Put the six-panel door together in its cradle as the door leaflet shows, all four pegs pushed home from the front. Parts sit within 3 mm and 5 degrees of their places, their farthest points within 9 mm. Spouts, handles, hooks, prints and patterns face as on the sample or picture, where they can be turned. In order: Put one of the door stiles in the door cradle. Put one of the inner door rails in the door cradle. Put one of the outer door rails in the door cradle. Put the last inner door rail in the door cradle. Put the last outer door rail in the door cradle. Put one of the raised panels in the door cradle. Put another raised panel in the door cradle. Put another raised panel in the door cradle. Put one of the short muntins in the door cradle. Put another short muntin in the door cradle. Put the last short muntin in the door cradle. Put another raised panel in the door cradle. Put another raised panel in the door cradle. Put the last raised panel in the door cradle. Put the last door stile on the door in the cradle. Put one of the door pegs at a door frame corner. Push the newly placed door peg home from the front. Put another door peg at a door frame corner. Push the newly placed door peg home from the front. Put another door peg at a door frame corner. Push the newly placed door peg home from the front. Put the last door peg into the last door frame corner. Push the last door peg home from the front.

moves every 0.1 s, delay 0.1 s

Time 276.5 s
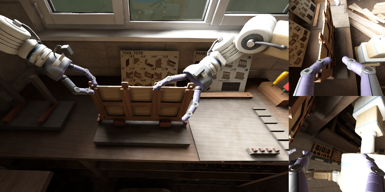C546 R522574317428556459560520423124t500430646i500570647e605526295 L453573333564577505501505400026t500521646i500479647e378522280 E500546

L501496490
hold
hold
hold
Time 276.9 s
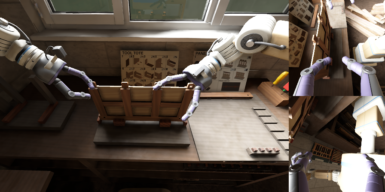C546 R522574317428556459560520423124t500430646i500570647e605526295 L453570325564577504501505400026t500521646i500479647e376523277 E500546

B500500501
B498495506
B494487516
B489478527
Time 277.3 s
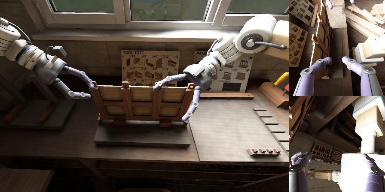C546 R522574317428556459560520422124t500430646i500570647e606526294 L453570325564577504501504400026t500521646i500479647e376522278 E500546

B485469537
B483461546
B480454556
B478450561
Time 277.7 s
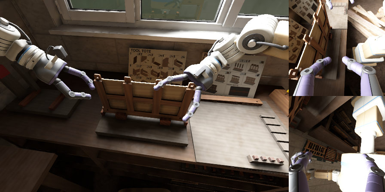C546 R523574317428556459560520423124t500430646i500570647e605526293 L454570325564577504501504400026t500521646i500479647e375522281 E500546

B477447563
B477445566
B477446565
B478447564
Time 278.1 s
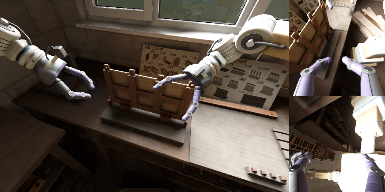C546 R522574318428556459560520423124t500430646i500570647e604526294 L453570325564577504501504400026t500521646i500479647e375523282 E500546

B480452557
B481457551
B484465542
B488475531
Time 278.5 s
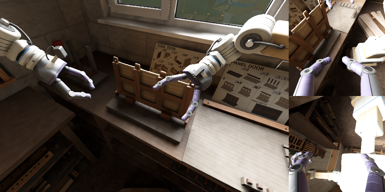C546 R522574318428556459560520423124t500430646i500570647e603526295 L453570326564577504501504400026t500521646i500479647e374523280 E500546

B492482522
B496492510
B496495507
B492491514
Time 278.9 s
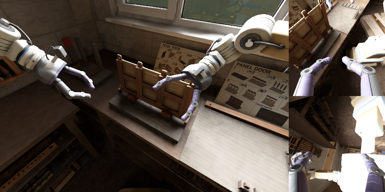C546 R522574318428556459560520423124t500430646i500570647e604526296 L453570326564577504501504400026t500521646i500479647e375523278 E500546

B484483526
B477475538
B471468548
B467463555
